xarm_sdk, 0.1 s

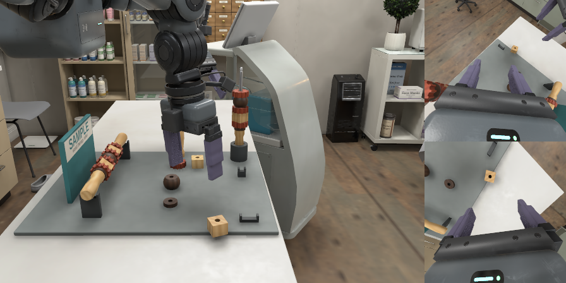R 358 -387 185, 9 0 -100, 71 -70 7, 94. L 388 -87 242, 40 -66 -64, -85 -53 0, 62. Camera 384 -1022 476, 1 93 -36, 100 -1 0
right.set_servo_cartesian([358.2, -386.9, 185.1, 176.2, -3.7, 45.6])
right.set_gripper_position(850)
left.set_servo_cartesian([388.5, -87.4, 242.2, 179.6, -50.3, -57.9])
left.set_gripper_position(559)

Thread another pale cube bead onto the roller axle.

right.set_servo_cartesian([358.1, -386.5, 184.9, 176.2, -3.8, 45.6])
left.set_servo_cartesian([386.9, -132.3, 218.1, 179.5, -50.8, -60.3])
left.set_gripper_position(469)
